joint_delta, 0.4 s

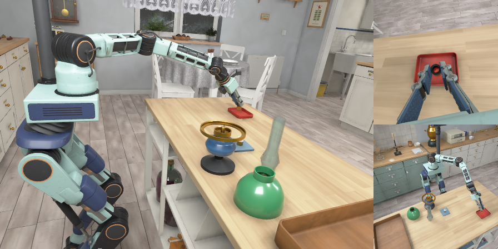R joints -45 86 -72 65 112 42 129, 828 216 79, 67 18 -72, 26 -97 0, 22. Torso joints 313. Base. Camera 116 -972 475, 31 87 -38, 95 -30 9

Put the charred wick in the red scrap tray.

R513533506460512476513490 B500500500
